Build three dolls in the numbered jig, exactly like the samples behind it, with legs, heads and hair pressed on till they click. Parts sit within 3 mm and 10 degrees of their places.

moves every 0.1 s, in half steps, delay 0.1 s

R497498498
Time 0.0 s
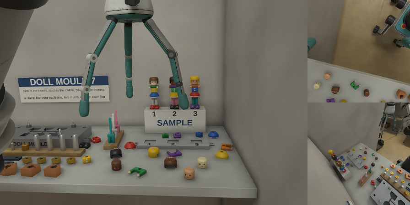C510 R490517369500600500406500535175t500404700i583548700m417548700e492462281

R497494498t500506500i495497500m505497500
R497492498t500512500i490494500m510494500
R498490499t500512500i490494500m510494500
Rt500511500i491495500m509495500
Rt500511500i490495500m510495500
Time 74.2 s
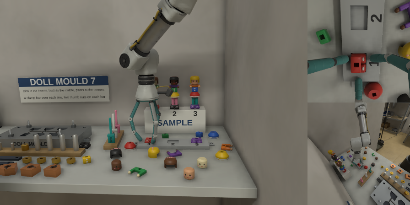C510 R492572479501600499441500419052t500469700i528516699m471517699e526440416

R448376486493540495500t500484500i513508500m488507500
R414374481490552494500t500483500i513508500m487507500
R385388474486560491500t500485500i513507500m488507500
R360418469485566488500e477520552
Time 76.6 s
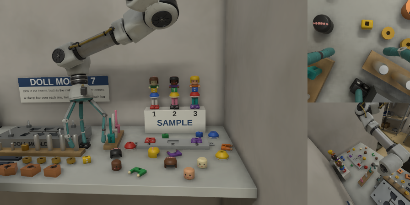C510 R438571465511597476401513508104t500442700i551530699m450529699e503463440

R534500478m498500500
R541500474
R543500471m498500501
R543498466
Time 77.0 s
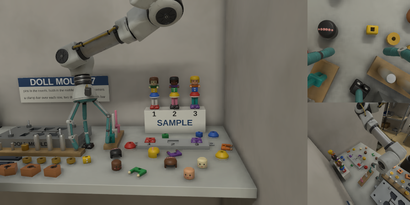C510 R443571463510597477401513508105t500442700i551530699m449530699e507462438

R536498461
R526500455
R517500455m501499500
R511500456
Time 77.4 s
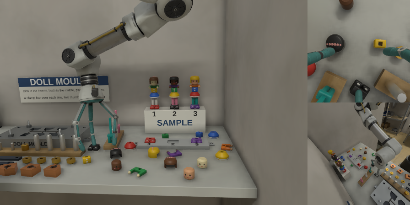C510 R449571457510597477401512508106t500442700i551530699m447530700e513458432

R507500470
R502496481
R498486492
R498474496m501500500
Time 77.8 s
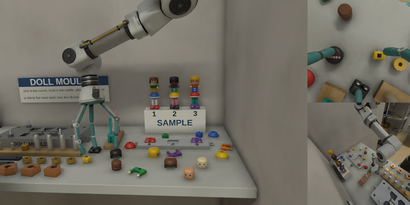C510 R451571452510597477401513508105t500442700i551530699m449529699e514457430

hold
R499484498
hold
hold
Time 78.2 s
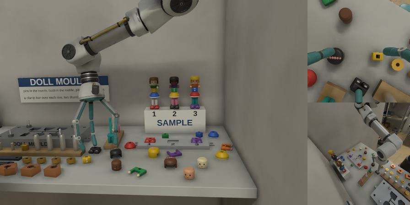C510 R451568452511597476401513508105t500442700i551530699m449529699e515456430

hold
R495492507508502503500t500502500i497498500m503499500
R490488516514504506500t500508500i492495500m507496500
R486490525520504508500t500512500i489494500m510494500
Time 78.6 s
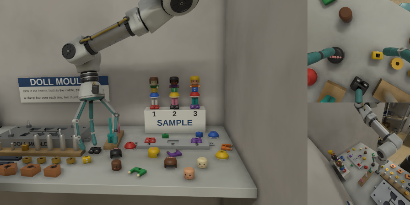C510 R450567453509597479401511509098t500445700i548527699m452528699e516455429

R485496528520504508500t500512500i489494500m510494500
R483502529521504510500t500512500i490494500m510494500
R484506531521506510500t500512500i490494500m510494500
R483510529522504509500t500512500i490494500m510494500
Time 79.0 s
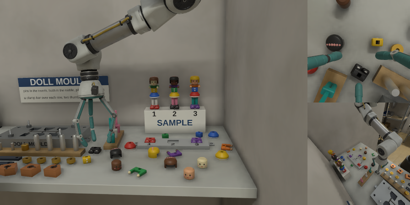C510 R448567459504599491401505513066t500461700i534520699m465520699e517455427

R486510525520504508500t500502500i498499500m502499500
R489508514514502506500t500511497i486492497m514492497
Rt500503500i498499500m502499500
R496500502t500502500i498499500m502499500
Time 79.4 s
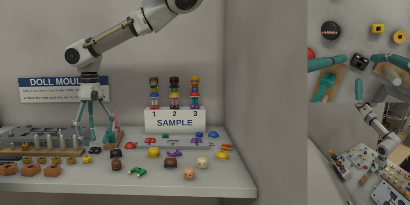C510 R446569464500600500401500515041t500473698i523513698m477514698e518455426

hold
Ri501500501m500500501
hold
R499504498
R501516497
R501528497499500498500
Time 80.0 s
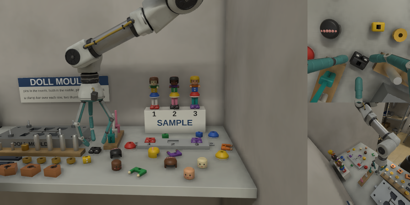C510 R445569464500600500401500515047t500470699i526515700m474515700e518455426

R501534497
R496532497
R499524498e494506505
R498516496
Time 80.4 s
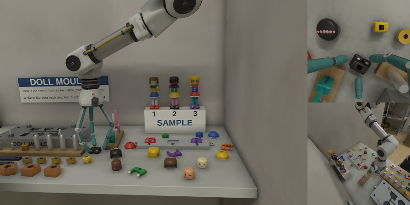C510 R446575464500600499401500515047t500470699i526515700m474515700e516459426

hold
hold
hold
Rt500504501i495497500m505497500
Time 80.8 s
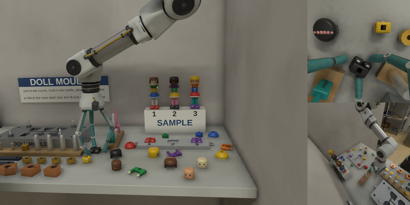C510 R446577464500600499401500515047t500470699i526515700m474515700e515459427

hold
Rt500505500i495497500m505497500
Rt500506500i495497500m505497500
Rt500506500i495497500m505497500
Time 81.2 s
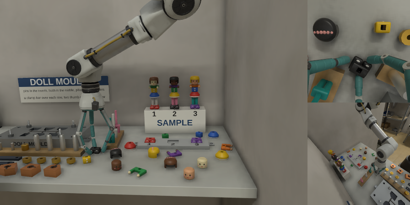C510 R446577464500600499401500515036t500475700i521512700m479512700e515459427

Rt500505500i499500500m501500500
Rt500503499i495498498m505497498
Rt500506497i490495496m510494496
Rt500505498
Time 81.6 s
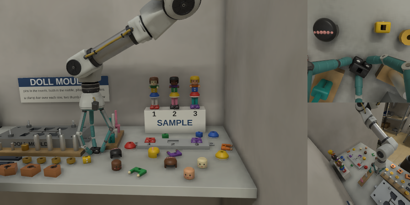C510 R446577464500600499401500515031t500479699i519511700m480511700e515459427

Rm510496497
Ri491496498
hold
hold
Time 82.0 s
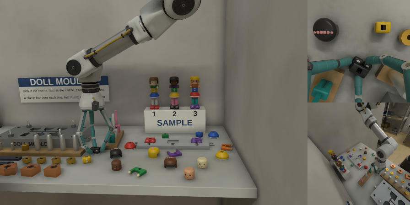C510 R446577464500600499401500515031t500479699i519510699m481510699e515459427

R497470499
R497440499
R499400498
R503376496
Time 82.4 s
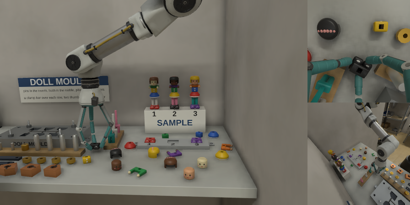C510 R446569464500600500401500515031t500479699i520510700m481511699e517455426

R521364501
R546374506500498500500
R585416512500496500500
R620464519500494500500
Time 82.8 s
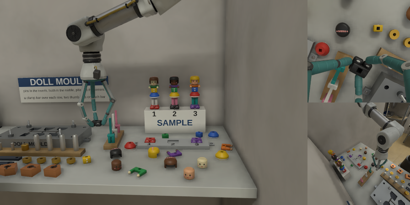C510 R452549465500600500401500514031t500479699i520510700m481511699e524442420

R644506522
R651528526499496498500
R650542524499496498500
R647550523
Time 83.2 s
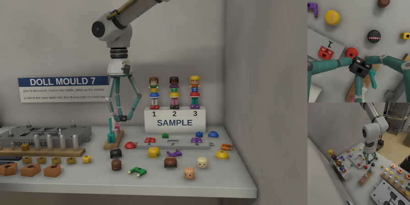C510 R474551469500600499401500512031t500479699i520510700m481511699e528434412

R647556523502498499500i490496497m510497497
R644560522
R635560523
R622558518
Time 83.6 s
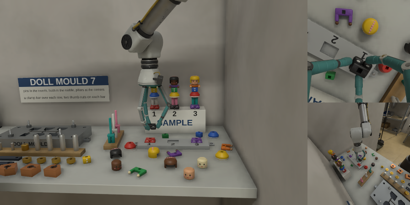C510 R498561473500600499401500510031t500479699i520510700m481511699e530431408

R596550516
R570540509
R538522503i490497497
hold
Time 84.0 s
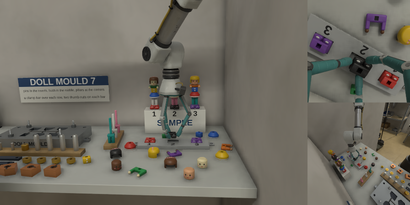C510 R515570476500600500401500510031t500479699i520510700m481511699e529434410

R501500497
hold
hold
hold
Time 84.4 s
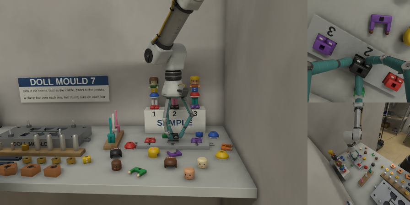C510 R516571476500600500401500510031t500480699i520511700m481511699e529434410

hold
R496496497
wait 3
R497504499
R498512501498500501500
R497516499
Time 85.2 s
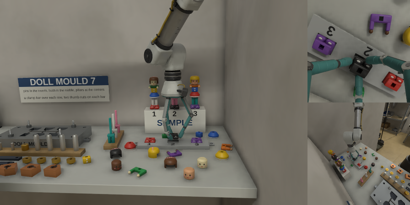C510 R515572476500600500401500510031t500480699i520511700m481511699e529435411

R497512499
R498506496
R498502496t500503499i492498498m507497498
R498500496t500501500i497499500m502499500
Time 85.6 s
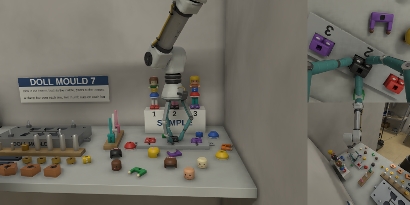C510 R515574476500600499401500510031t500479699i519511700m481511699e528436411

Rt500499500i501500500m499500500
Ri501500500m499501500
Rt500498500i502501500m499501500
Rt500497500i502501500m498501500
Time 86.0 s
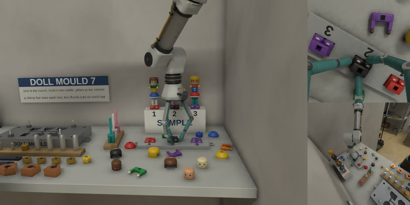C510 R515574476500600499401500510034t500478699i521512700m479512700e528436412

Rt500495500i504502500m496503500
Rt500495500
hold
Rm499500500
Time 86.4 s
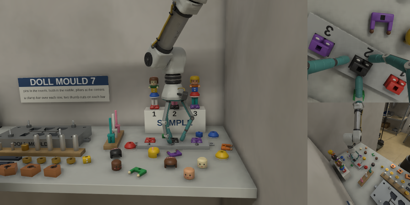C510 R515574476500600499401500510044t500472699i525514699m475514700e528436412

Ri500501499
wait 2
R483478502500498500500
R463460508500494500500t500502500i498499500m503498499
R428438517502492499500t500504500i496498500m505497499
R396428524502490499500t500504500m504497500
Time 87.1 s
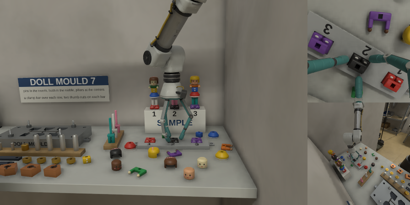C510 R513571477500600499400500509044t500472699i525514699m476514700e528435411

R371426533502490499500t500504500i497498500m503499500
R356428536500490500500t500504499i495497499m505497499
R350434537500492500500t500513496i484491495m516491494e481524546
R347436538t500501500i498499500m502499500
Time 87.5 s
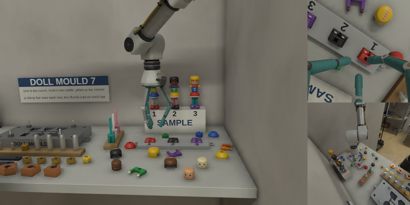C510 R491559483500600500400500503029t500479698i518510698m483510698e527437415

R351444538t500496502i504503502m494503502
R361450536
R386464527
R415478519
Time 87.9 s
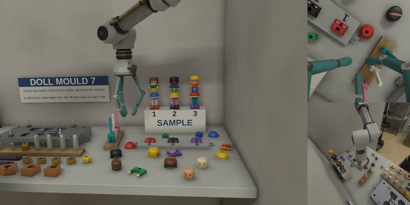C510 R470550489501600500400501502030t500478699i518511699m482510699e523441423

R449490510i501500500
hold
R493496499
hold
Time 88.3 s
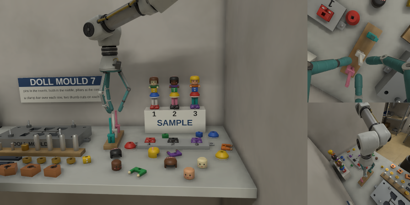C510 R459548492501600500400501502032t500478700i519511699m481511699e519445429

hold
R498498496
R498502496
R500518496501498502500
R501538497
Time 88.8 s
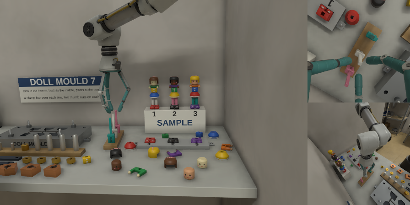C510 R459548492500600500400500502032t500478700i519511699m481511699e519445429

R501558497
R499570498
R499572498
R498566496
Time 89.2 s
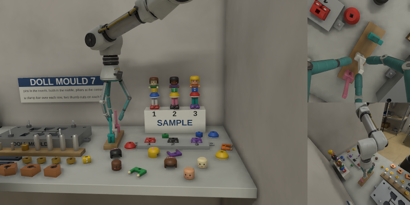C510 R459558492500600500400500501032t500478700i519511699m480511699e517448430

R500550496
R498536496
R499520498
R497510499
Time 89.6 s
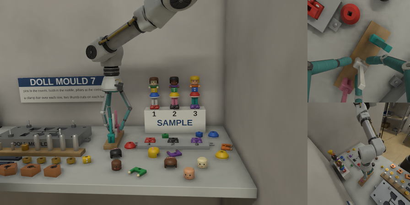C510 R459567491500600500400500501032t500478700i519511699m480511699e515453431

hold
R498500496
hold
Rt500505500i496498500m504498500
hold
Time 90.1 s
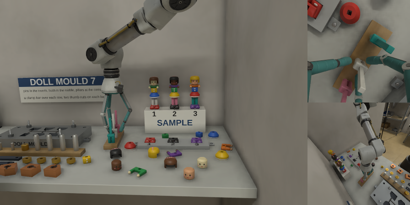C510 R459568491499600500400499501030t500479700i519511699m481511699e515453431

Rt500505500i496498500m504498500
Rt500505500i496498500m504498500
Rt500505500i496498500m504498500
Rt500505500i496497500m504498500
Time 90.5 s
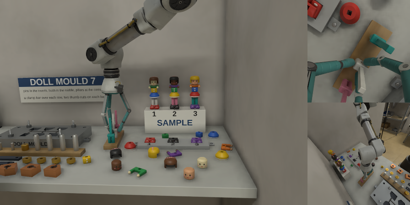C510 R459568491499600500400499501018t500486700i514508699m486508699e515453431

Rt500500499i500499500m499500500
Rt500504498i495497498m505497498
Rt500506498i493496497m507496497
hold
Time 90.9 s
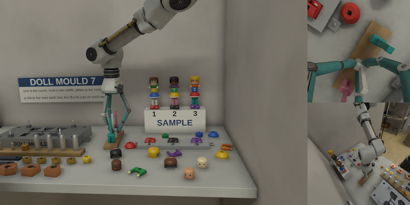C510 R459568491499600500400499501015t500487699i513507699m487507699e515453431

hold
hold
R499478498
R506458495500502500500
R539448484500506500500
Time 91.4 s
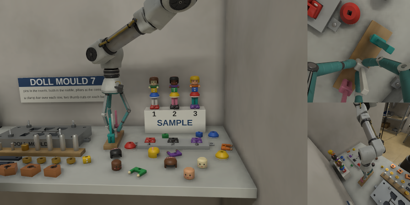C510 R459567491500600500400500501015t500488699i512507699m487507699e516452431

R577454470500510500500
R611470458500512500500
R628482452500512500500
R629494454
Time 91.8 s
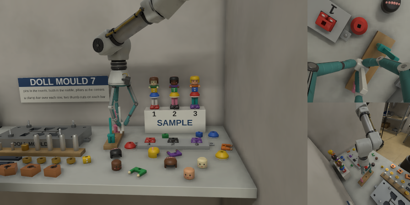C510 R472560487499600500400499506015t500488699i512507699m487507699e523443421

R619502457i493498498m507496498
R594508465
R565510473
R535506484
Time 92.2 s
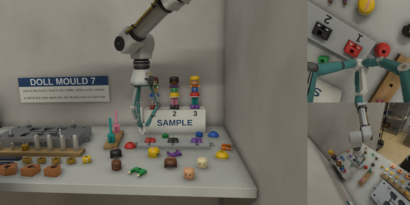C510 R491561480499600500400499509015t500488699i512508699m487507699e528435413

R516502492
hold
hold
hold
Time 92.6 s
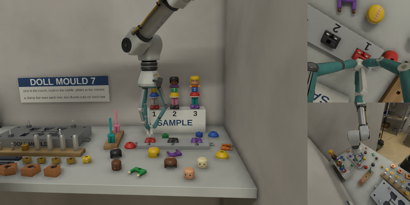C510 R495562479499600500400499509015t500488699i512508699m487507699e528435412

R499502498501500502500
R500508500502498504500
R499512498
R499514498
R498514496
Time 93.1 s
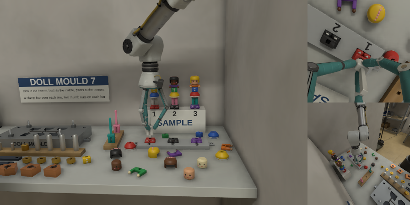C510 R495563480498600501400498508015t500488699i512508699m487507699e528435412

R499514498t500503499i494496498m508497498
R498510496
hold
hold
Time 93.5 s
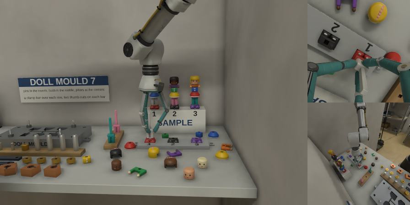C510 R495566479498600501400498508015t500488699i512507699m487508699e528436413

hold
R499500498t500509497i487494495m513494495
R499504498t500515494i479490491m521489491
R499506498t500517493i476488489m524487489
R496510497t500516494i476488490
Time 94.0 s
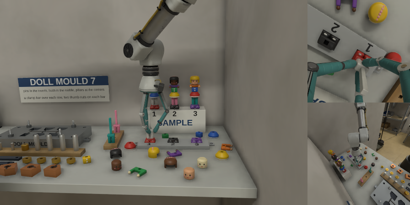C510 R495566479498600501400498508012t500490698i512507698m488507699e528437413

R496514497
R496516497
R496518497i476489490
R496518497
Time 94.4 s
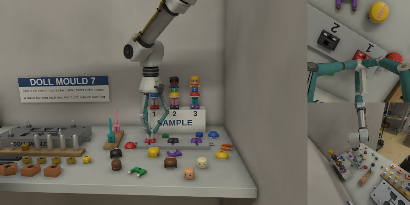C510 R495567480498600501400498508012t500490698i512507698m489507698e527437413

Rt500516494i478487491m522487491
hold
R496512497
R495506496
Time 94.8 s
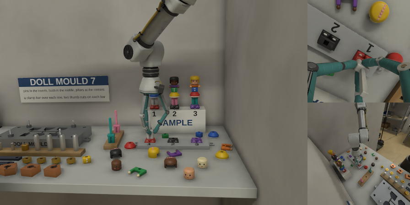C510 R495567480498600501400498508011t500490698i512506698m489506698e527437413

R495502496
R496498497t500512496i483491494m517491494
Rt500504499i494497498m506497498
R496500497t500499500i501500500m500500499
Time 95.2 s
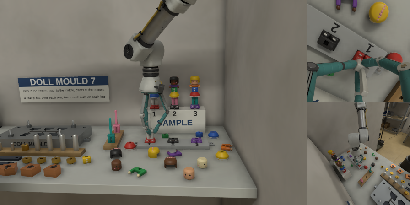C510 R495567480498600501400498508013t500489698i512506698m488507698e528437413

Rt500499500i501500500m499500500
Rt500499500i501501500m499501500
Rt500498500i501501500m499501500
Rt500493500i505503500m495503500
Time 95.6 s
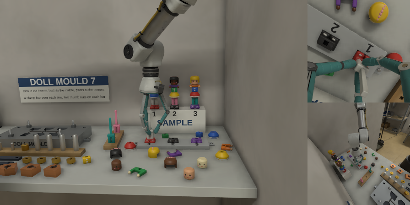C510 R495567479498600501400498508017t500487698i514507699m486507698e528437413

Rt500491501i506504501m494504501
hold
Rt500496501
Ri501501500
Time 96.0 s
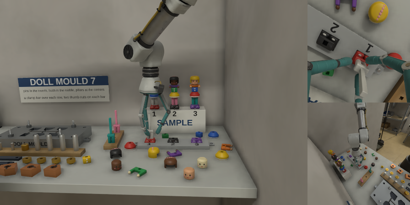C510 R495567479498600501400498508032t500478699i520511699m480511699e527437413

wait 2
R498466496i499500500m501500500
R498432496
R499386498
R490362503
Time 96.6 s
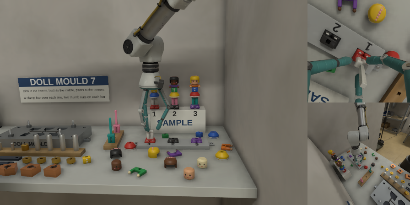C510 R495559479498600501400498508032t500477699i519511699m481511699e529433410

R459374526499496498500
R422408554496492497500
R386456581496490497500e467558584
R370492596498490496500
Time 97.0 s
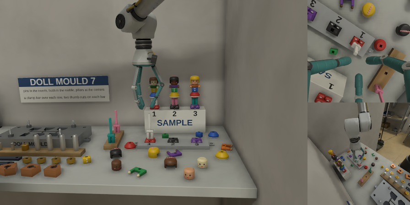C510 R488542485499600501400499505032t500477699i519511699m481511699e529430410

R364516599
R372526593
R396528574
R425526552
